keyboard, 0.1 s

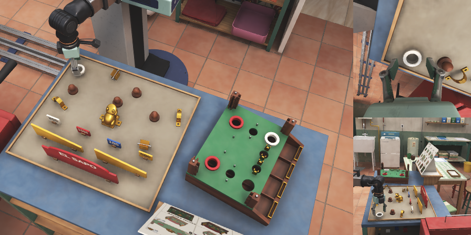R -343 1103 869, 0 100 0, 14 0 -99, 68. Base. Camera 1147, 3 86 50, 100 -4 0

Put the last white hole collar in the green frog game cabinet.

> f3 w1
